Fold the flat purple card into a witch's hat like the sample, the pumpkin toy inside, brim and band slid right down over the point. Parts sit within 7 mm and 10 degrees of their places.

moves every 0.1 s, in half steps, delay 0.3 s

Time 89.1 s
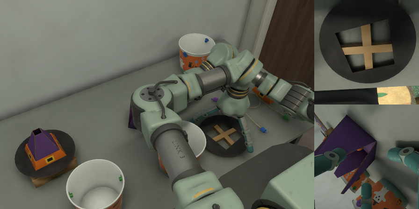C546 R513688431426552457566543438067t500459646i536521647m464521647e611668413 L556686404500600500555500584142t500608627i595445629m405445629e498627365

L500550500i497502502m503502502
L500546497t500499501i501500500m500499500
L500536497i501500500m499499500
L500522497
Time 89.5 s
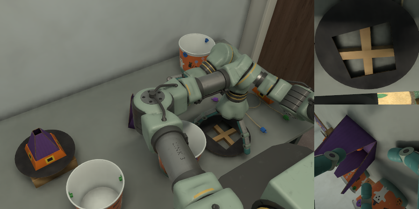C546 R513688431426552457566543438067t500459646i536521647m464521647e611668413 L556691404500600500555500584142t500603631i589449633m411449633e498630365

L500510497
hold
hold
hold
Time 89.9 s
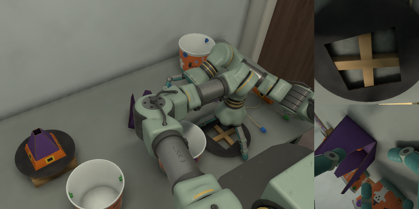C546 R513688431426552457566543438067t500459646i536521647m464521647e611668413 L556697404500600500555500584142t500603632i590449633m410448633e499634364

Lt500496504i497501502m502502501
L499498499t500488509i490505507m509505506
Lt500488509m509505507
Lt500488508i492505506m509505506
Li492505505m508505506
